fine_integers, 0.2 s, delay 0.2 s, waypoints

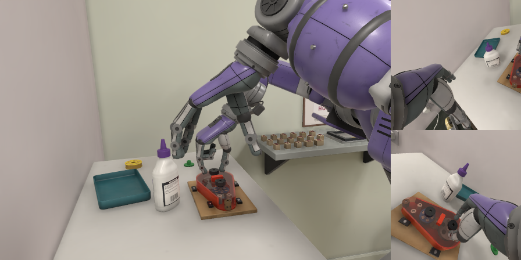R 462 -88 962, 0 0 -100, 99 16 0, 18, tips 15 24 124, 15 70 126, 7 44 74, -10 40 66. L 464 222 1109, 0 0 -100, -98 20 0, 96, tips 15 12 123, 21 -106 124, 4 -106 125, -13 -107 122. Base. Camera 491 721 1261, 1 -97 -23, -100 0 -5
46223,-8803,96167,-20285,-23957,-19,1787,1484,2379,12438,1529,6970,12573,657,4363,7404,-995,4046,6550,46442,22224,110938,19910,-24295,-23,9600,1501,1201,12308,2111,-10568,12423,397,-10622,12529,-1255,-10689,12155,0,0,0

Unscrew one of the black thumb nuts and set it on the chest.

45983,-8563,96168,-20136,-24090,4,1807,1505,2388,12438,1522,6875,12529,651,4280,7330,-994,4041,6515,46381,22301,110957,20006,-24243,32,9600,1501,1201,12308,2111,-10568,12423,397,-10622,12529,-1256,-10689,12155,35,74,4
